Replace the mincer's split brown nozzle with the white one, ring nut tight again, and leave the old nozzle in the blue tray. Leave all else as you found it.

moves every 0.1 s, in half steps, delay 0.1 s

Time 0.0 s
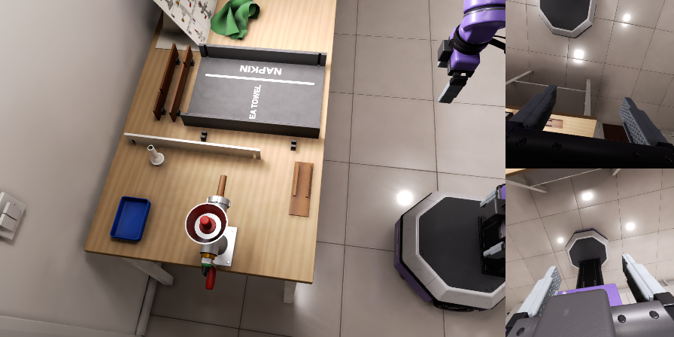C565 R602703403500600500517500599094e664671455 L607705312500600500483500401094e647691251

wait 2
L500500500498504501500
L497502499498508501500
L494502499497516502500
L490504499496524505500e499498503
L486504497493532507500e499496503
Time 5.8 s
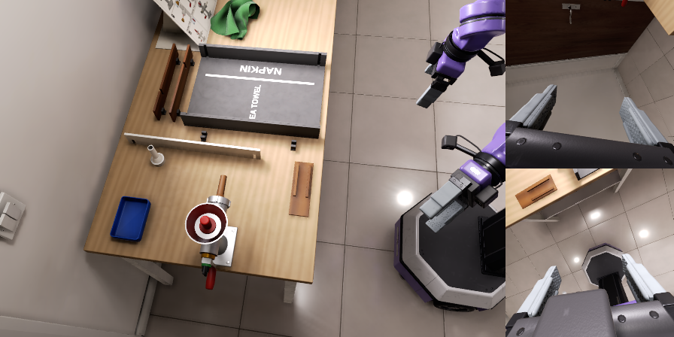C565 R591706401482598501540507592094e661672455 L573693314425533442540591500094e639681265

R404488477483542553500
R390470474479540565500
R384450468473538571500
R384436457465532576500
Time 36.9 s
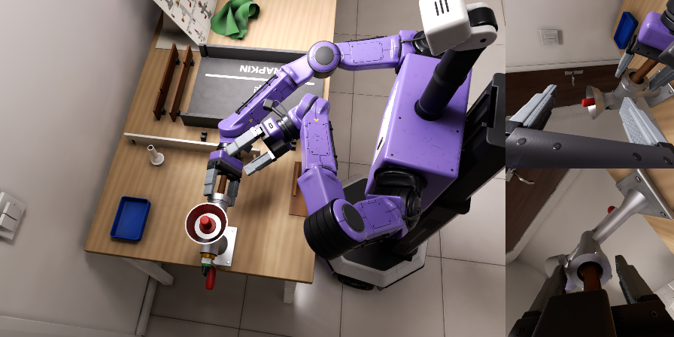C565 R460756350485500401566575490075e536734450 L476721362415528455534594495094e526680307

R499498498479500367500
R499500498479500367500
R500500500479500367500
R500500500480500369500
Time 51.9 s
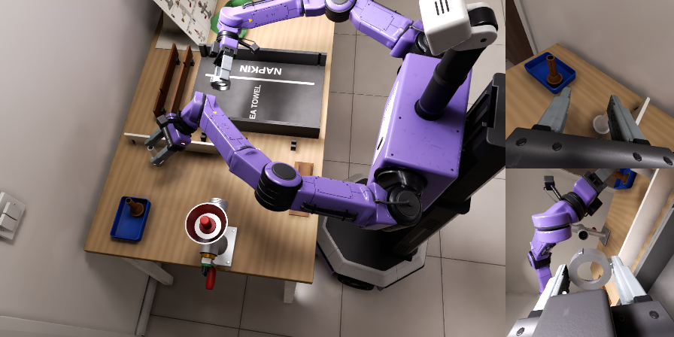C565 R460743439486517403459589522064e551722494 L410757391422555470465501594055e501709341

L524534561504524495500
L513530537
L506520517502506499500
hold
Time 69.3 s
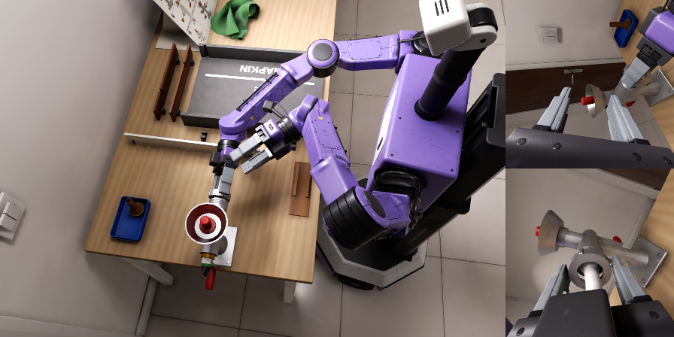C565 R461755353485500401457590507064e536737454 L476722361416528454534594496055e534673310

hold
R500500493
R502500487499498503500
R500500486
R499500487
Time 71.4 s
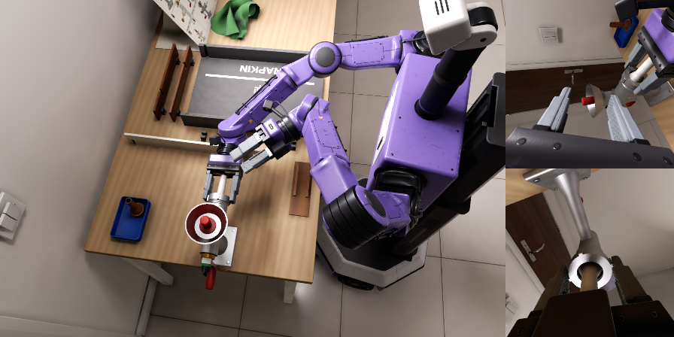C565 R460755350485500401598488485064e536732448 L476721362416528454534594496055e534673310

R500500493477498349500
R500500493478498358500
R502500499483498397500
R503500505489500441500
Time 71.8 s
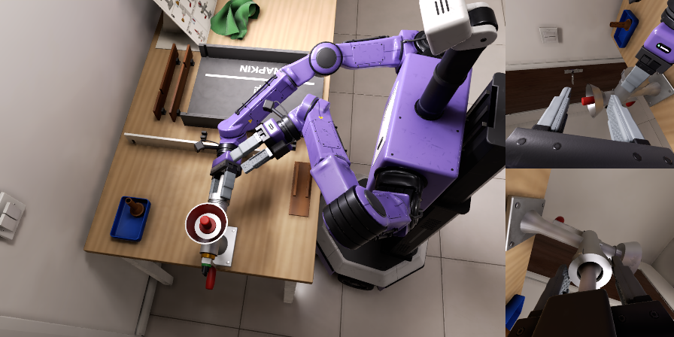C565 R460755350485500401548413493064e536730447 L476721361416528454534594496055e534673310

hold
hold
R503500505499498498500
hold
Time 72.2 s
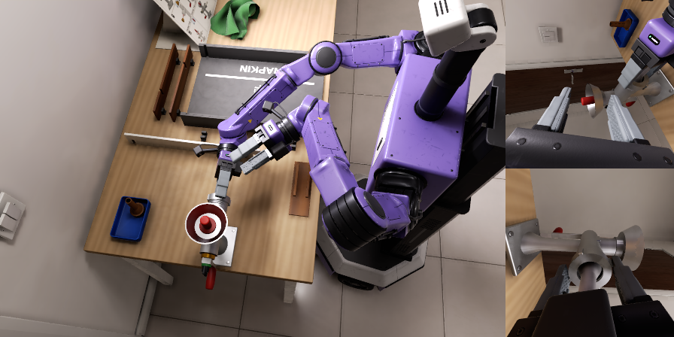C565 R460755350485500401524403496064e536729448 L476722361416528454534594496055e534673310

hold
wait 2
R503500501500498500511
R502500499501498509500
R502500499507500545500
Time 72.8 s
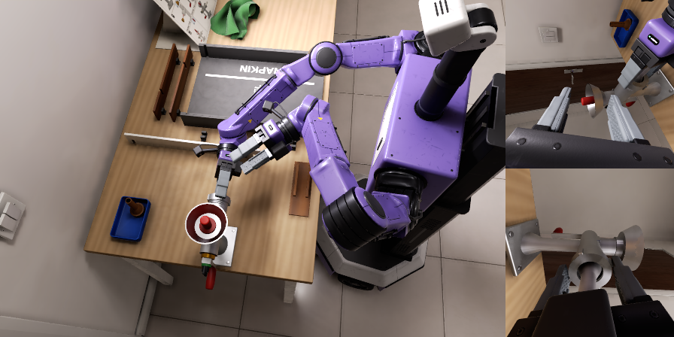C565 R460755350485500401524403496064e536729447 L476722361416528454534594496055e534673310

R501500497514500590500
R499500498520500627500
R500500500522500642500
R500498500521500647500
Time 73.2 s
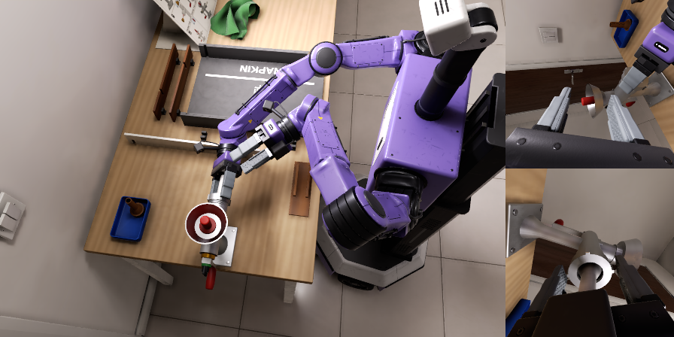C565 R461756350485500401558419491075e536730447 L476722361416528454534594496055e534673310

R502500499522500649500
R500500500522500649500
R500500500523500648500
R501500502523500648500
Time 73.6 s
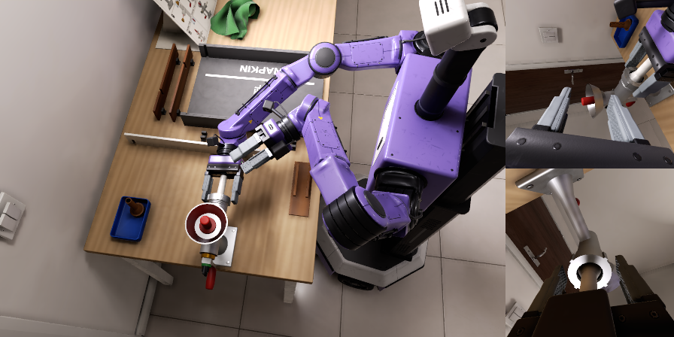C565 R461755350485500401598489485075e536732448 L476722361416528454534594496055e534673310

R501498502523500648500e498506504
R501500502522500649500
R500500500522500649500
R500500500522500649500
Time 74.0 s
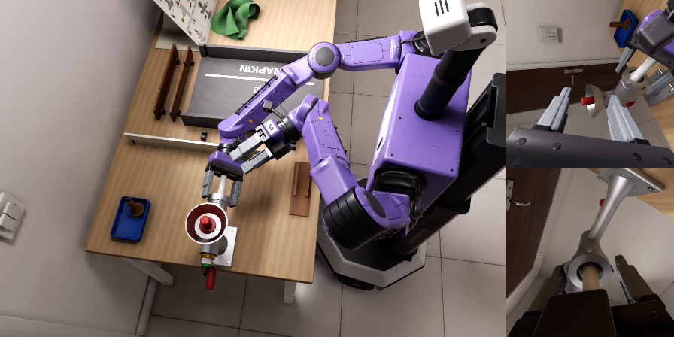C565 R461755350485500401574567489075e536734449 L476722361416528454534594496055e534673310

R500500500523500648500
R500500500523500648500
R500500500522500642500
R500500500515500604500
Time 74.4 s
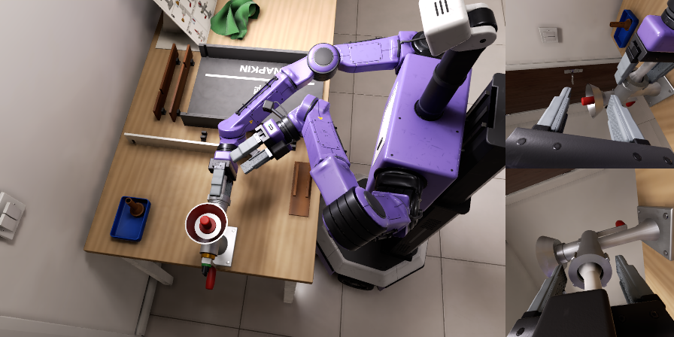C565 R460755350486500401500600500075e536736450 L476722361416528454534594496055e534673310

R500500500508500551462
R500500500497500476500
R500500500487500414500
R500500500480500373500
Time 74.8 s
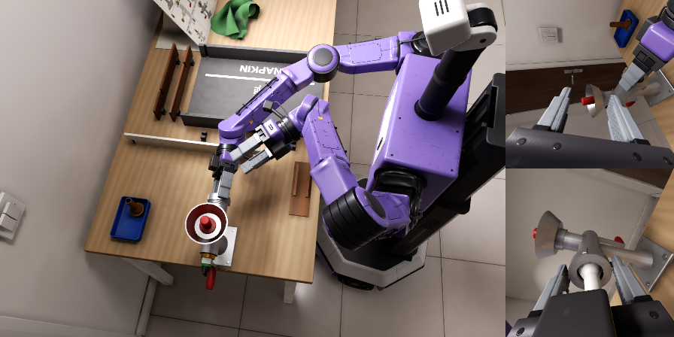C565 R460755350486500401461592505065e536738450 L476722361416528454534594496055e534673310

R500500500479500356500
R500500500479500353500
R500500500478500351500
R500500500478500351500
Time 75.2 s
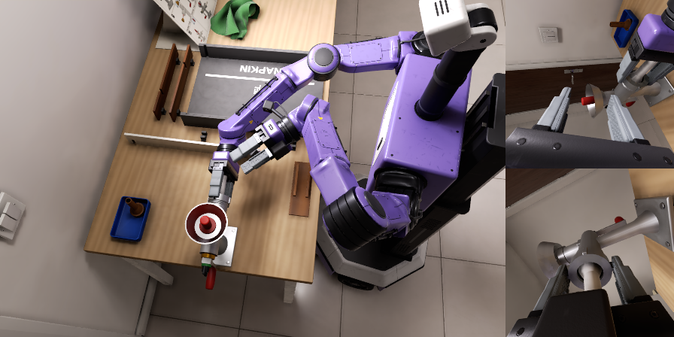C565 R460755349485499401533594495065e536736449 L476722361416528454534594496055e534673310

R500500500478500351500
R500500500478498351500
R500500500478498351500
R500500500478498351500
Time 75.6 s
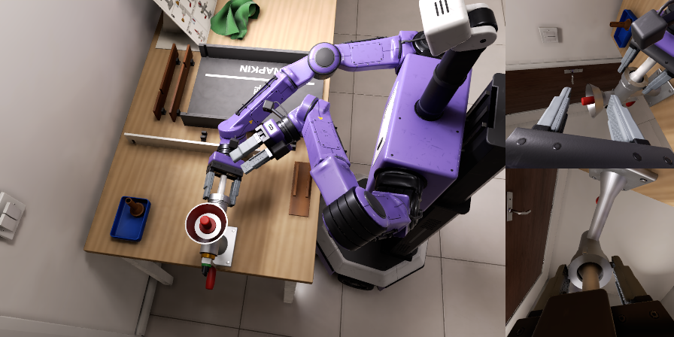C565 R460755349485500401591538486065e536733448 L476722361416528454534594496055e534673310

R502500499477498352500
R502500499477498352500
R502500499477498352500
R502500499477498352500
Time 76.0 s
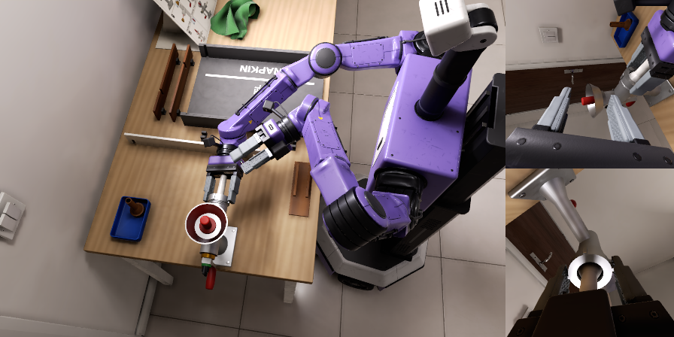C565 R460755349485500401589457486065e536731447 L476722361416528454534594496055e534673310

R503500501478498358500
R503500501483498397500
R503500501490498443500
hold
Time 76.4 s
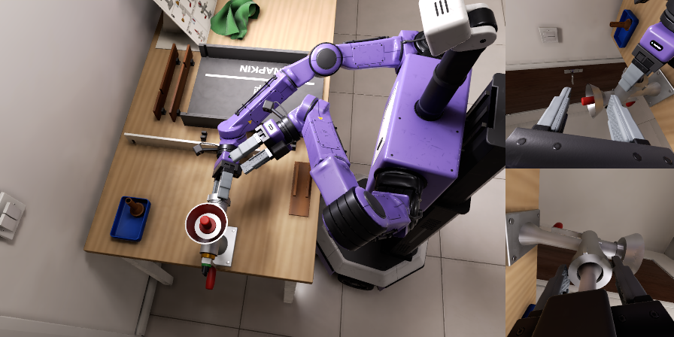C565 R460755349485500401534406495065e536730447 L476722361416528454534594496055e534673310

hold
hold
hold
R501500502507500545510
R501500502515500592500
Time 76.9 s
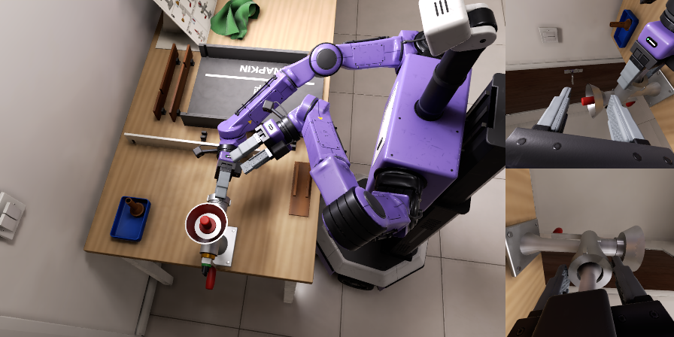C565 R460755349485500401525403496065e536730446 L476722361416528454534594496055e534673310

R501498502520500631500
R500498500521498644500
R502498499521498647500
R500500500522498649500
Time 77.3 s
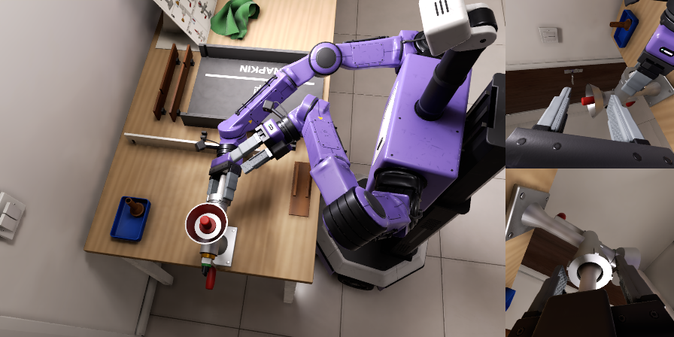C565 R460755349485500401573433489075e536731447 L476722361416528454534594496055e534673310

R500500500522500649500e498508501
R500500500522500649500
R500500500522500649500
R500500500523500648500
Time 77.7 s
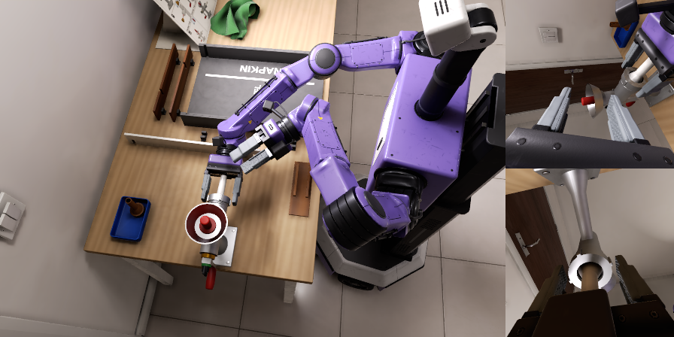C565 R460755349486500401598510486075e536733448 L476722361416528454534594496055e534673310

R501500502523502648500
R501500502522500649500
R501500502522500649500
R500500500522500649500
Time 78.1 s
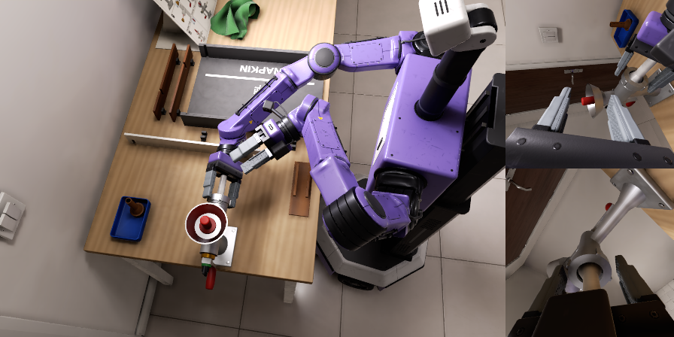C565 R460755349485500401558581491075e536734449 L476722361416528454534594496055e534673310

R500500500523500648500
R500498500521500640500
R500500500517500603500
R500500500507500550463
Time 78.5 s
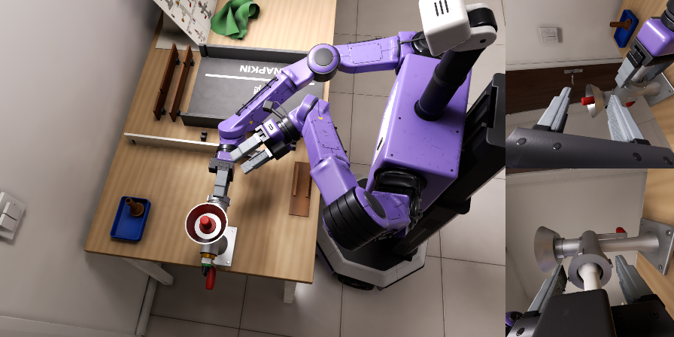C565 R460755349485500401480598503075e536737450 L476722361416528454534594496055e534673310

R500500500497500476500
R500500500487500414500
R502500499481500375500
R502500499478500358500
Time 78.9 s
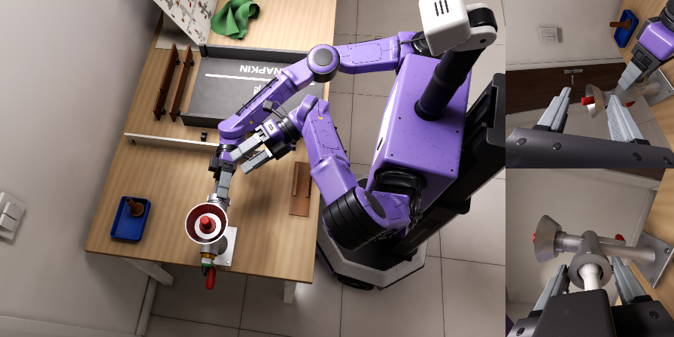C565 R460755349485500401474597504064e536737449 L476722361416528454534594496055e534673310

R502500499478500354500
R502500499478500351500
R502500499478500351500
R502500499478500351500
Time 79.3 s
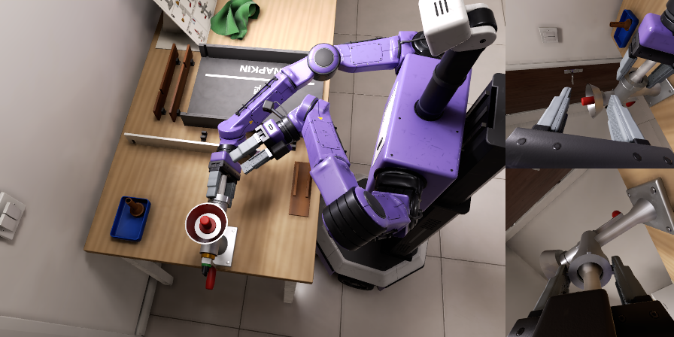C565 R460755349485500401551586492064e536735449 L476722361416528454534594496055e534673310

R502500499478498351500
R502500499478498351500
R502500499478498351500
R502500499477498352500
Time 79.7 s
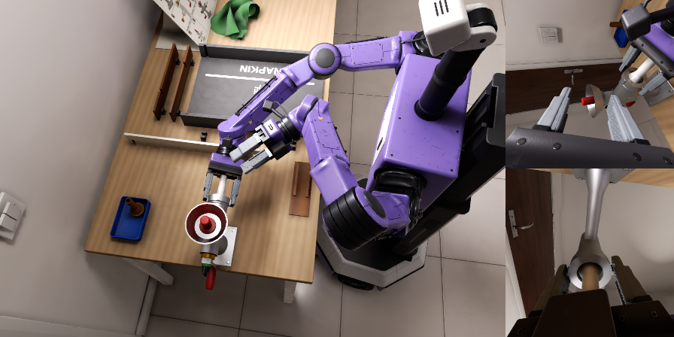C565 R460755349485500401597519485064e536733448 L476722361416528454534594496055e534673310

R502500499477498352500
R502500499477498352500
R502500499477498352500
R502500499478498358500
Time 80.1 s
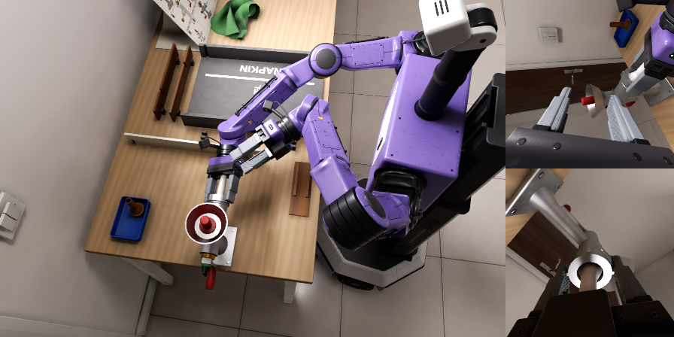C565 R460755349485500401579440488064e536731447 L476722361416528454534594496055e534673310

R502500499483498397500
R502500499492498441500
hold
R501500502499500494500
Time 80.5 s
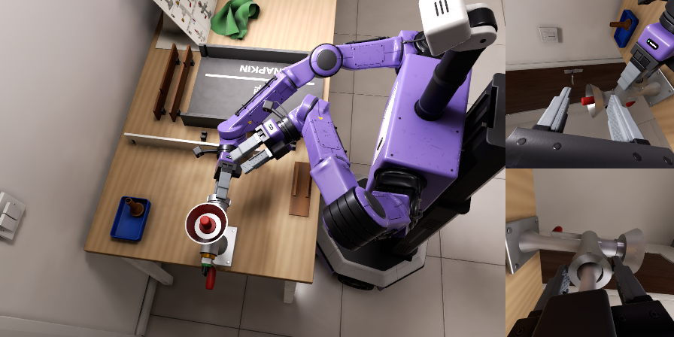C565 R460755349485500401527404496064e536730446 L476722361416528454534594496055e534673310

hold
hold
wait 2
R500500500507500545511
R500500500515500592500
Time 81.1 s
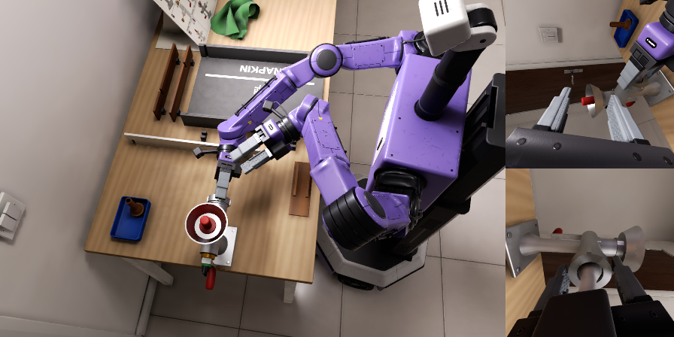C565 R460755349485500401524403496064e536730446 L476722361416528454534594496055e534673310

R501498502520500631500
R501498502521500644500
R501500502521500647500
R500500500522500649500e498506501
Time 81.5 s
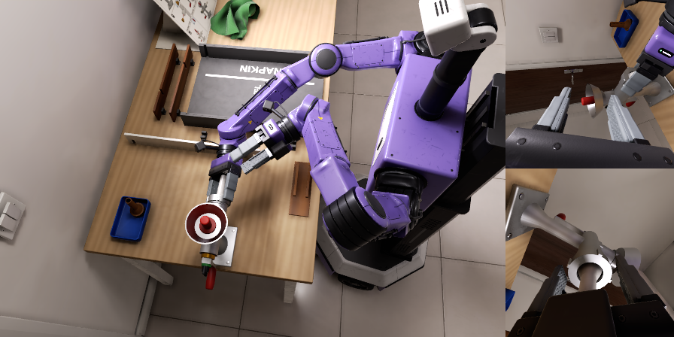C565 R460755349485500401573433489075e536731447 L476722361416528454534594496055e534673310

R500500500522500649500
R500498500523500648500
R500500500523500648500
R501500502523500648500
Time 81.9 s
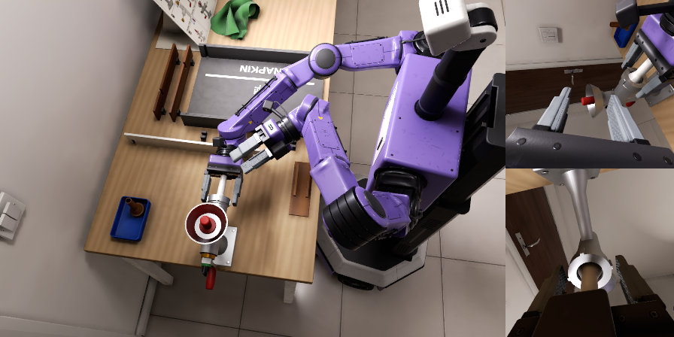C565 R460755349485500401598510485075e536732447 L476722361416528454534594496055e534673310

R501500502522500649500
R501500502522500649500
R500500500522500649500
R500500500523500648500
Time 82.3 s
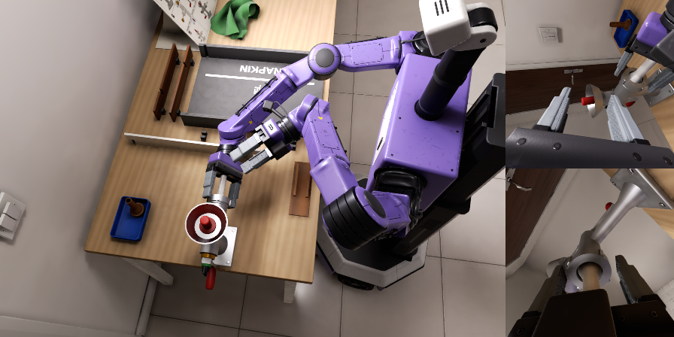C565 R461755349485500401558581491075e536734448 L476722361416528454534594496055e534673310

R500500500523500648500
R501500502522500642500
R501500502515500604500
R500500500508500551462
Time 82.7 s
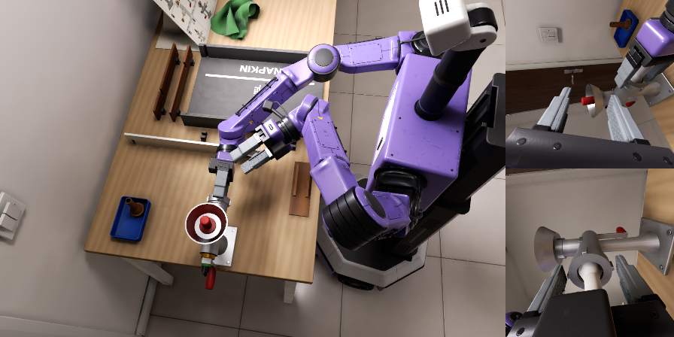C565 R460755349486500401480598503075e536737449 L476722361416528454534594496055e534673310

R500498500497500476500
R500498500487500414500
R500500500480500373500
R500500500480500357500
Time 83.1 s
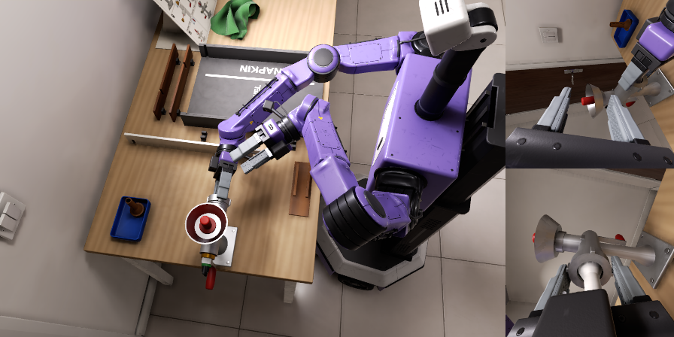C565 R460755349486500401474596503063e536737449 L476722361416528454534594496055e534673310

R499500498479500353500
R499500498478500351500
R499500498478500351500
R500500500478498351500
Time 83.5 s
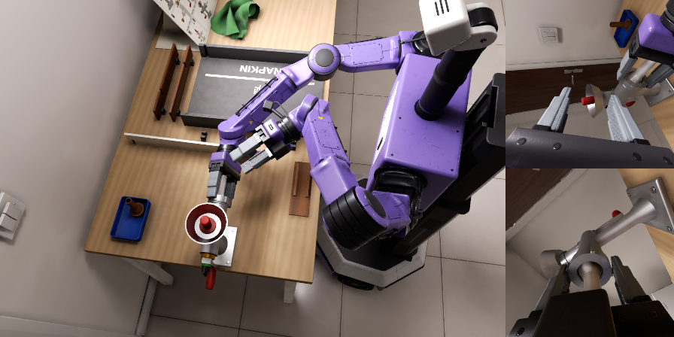C565 R460755349485500401551585492063e536735448 L476721361416528454534594496055e534673310

R502500499478498351500
R502500499478498351500
R502500499478498351500
R502500499477498352500
